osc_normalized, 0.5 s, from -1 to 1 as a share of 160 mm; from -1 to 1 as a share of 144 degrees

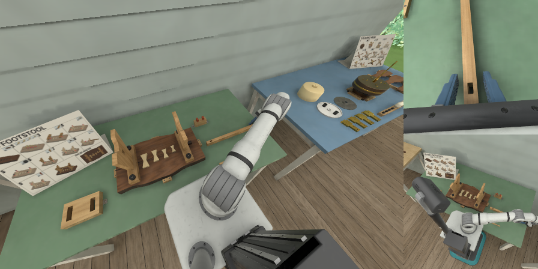R 370 -494 22, 5 70 -72, 100 -7 0, 41. Base. Camera -11 117 777, 52 -27 -81, -46 -89 0

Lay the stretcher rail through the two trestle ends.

[0.000, 0.000, -0.013, 0.001, 0.000, 0.000, 0.98, 0.000, 0.000, 0.000]
